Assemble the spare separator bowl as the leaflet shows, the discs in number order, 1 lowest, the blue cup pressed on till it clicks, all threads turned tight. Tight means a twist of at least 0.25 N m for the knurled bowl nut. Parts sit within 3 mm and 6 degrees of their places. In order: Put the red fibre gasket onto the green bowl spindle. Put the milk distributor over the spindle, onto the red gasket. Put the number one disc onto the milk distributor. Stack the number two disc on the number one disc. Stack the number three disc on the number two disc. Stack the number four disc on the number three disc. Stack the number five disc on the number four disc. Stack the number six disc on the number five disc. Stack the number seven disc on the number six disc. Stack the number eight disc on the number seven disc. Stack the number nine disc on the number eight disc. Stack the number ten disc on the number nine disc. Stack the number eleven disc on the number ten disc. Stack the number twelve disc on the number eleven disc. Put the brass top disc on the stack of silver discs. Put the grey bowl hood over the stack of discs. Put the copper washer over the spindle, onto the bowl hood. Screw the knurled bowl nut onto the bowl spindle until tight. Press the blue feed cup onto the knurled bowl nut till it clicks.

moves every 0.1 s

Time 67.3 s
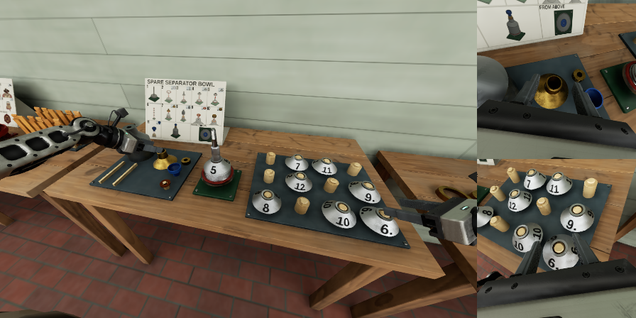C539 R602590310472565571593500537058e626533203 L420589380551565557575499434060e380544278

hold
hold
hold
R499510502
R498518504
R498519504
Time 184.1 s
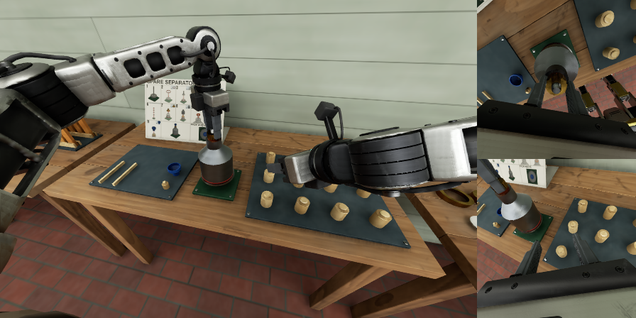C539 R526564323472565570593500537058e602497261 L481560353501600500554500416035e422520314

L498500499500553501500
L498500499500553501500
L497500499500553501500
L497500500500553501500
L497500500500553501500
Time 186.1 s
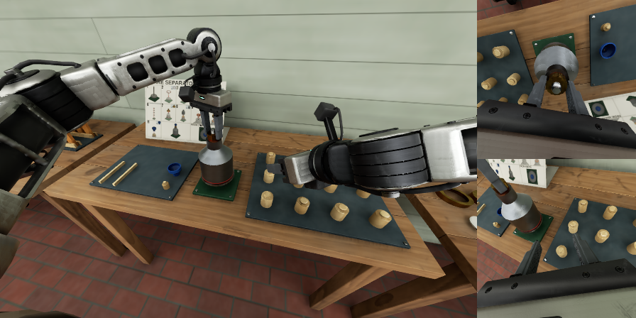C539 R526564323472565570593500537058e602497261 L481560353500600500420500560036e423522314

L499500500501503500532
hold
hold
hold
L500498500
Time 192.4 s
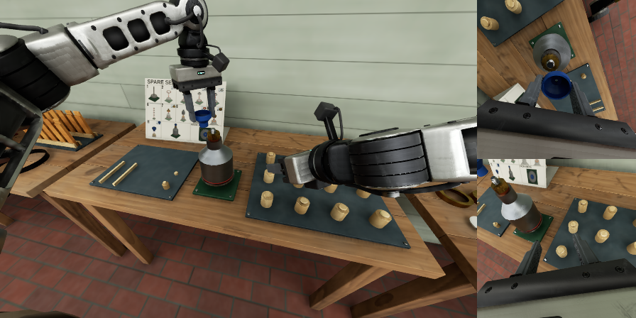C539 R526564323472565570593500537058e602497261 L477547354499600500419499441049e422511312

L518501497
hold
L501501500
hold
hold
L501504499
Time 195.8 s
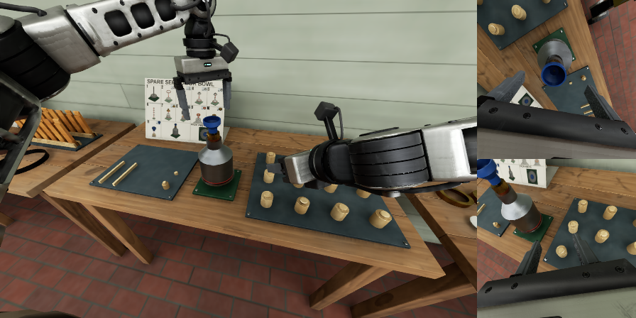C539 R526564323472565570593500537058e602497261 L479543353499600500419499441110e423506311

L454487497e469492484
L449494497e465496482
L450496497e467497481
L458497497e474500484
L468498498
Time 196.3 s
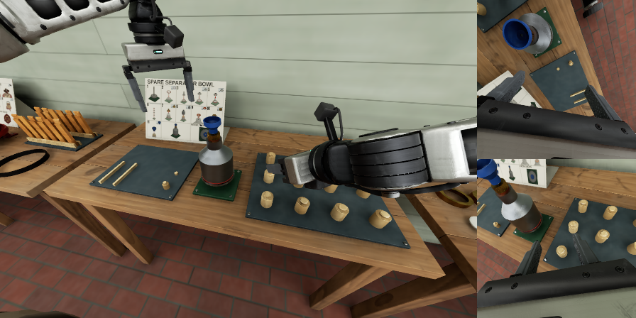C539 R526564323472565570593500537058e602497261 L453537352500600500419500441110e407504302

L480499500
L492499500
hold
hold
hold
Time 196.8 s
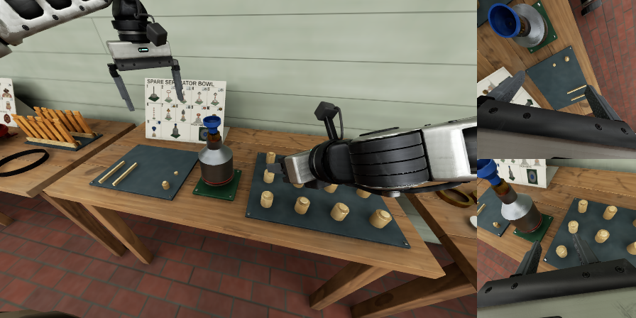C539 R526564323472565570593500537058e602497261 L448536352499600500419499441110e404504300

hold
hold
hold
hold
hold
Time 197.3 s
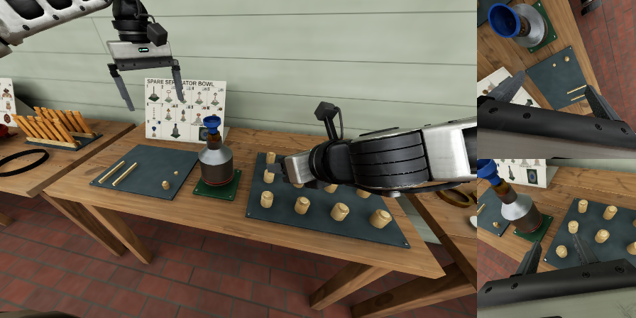C539 R526564323472565570593500537058e602497261 L448536352499600500419499441110e404504300

hold
hold
hold
hold
hold
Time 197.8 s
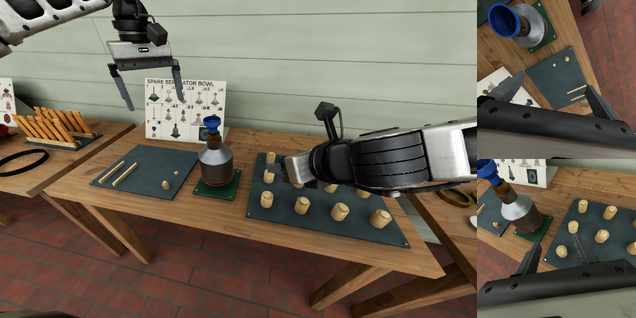C539 R526564323472565570593500537058e602497261 L448536352499600500419499441110e404504300

done
